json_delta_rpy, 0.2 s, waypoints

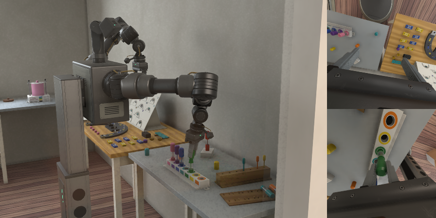R 392 -314 130, -10 17 -98, -87 -50 1, 25. L 331 159 422, 0 0 -100, 0 100 0, 110. Base. Camera -492 -1811 734, 43 88 -21, 90 -44 -2

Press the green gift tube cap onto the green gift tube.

{"right": {"position": {"x": 1.5, "y": -2.5, "z": -6.2}, "rotation": {"roll": 4.1, "pitch": 1.9, "yaw": 0.0}, "grip": 0.00}, "left": {"position": {"x": 0.0, "y": 0.1, "z": 0.0}}, "base": {"forward": -0.1, "left": 0.0, "turn_left": 0.0}}
